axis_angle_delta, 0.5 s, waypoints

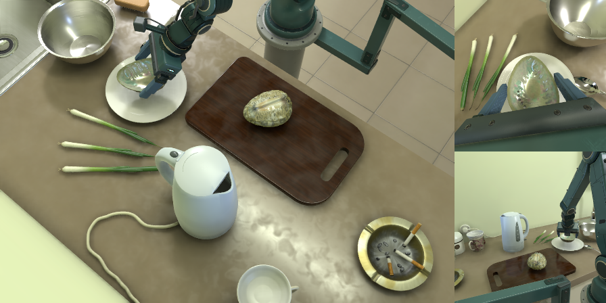R 400 -149 71, 47 -42 -78, -67 -74 0, 94. Camera 793 410 1030, -34 -27 -90, -62 79 0

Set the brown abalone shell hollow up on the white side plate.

position: 0.1 0.1 -2.0; rotation: 0.16 0.81 -0.57 0.1; gripper: 8.9
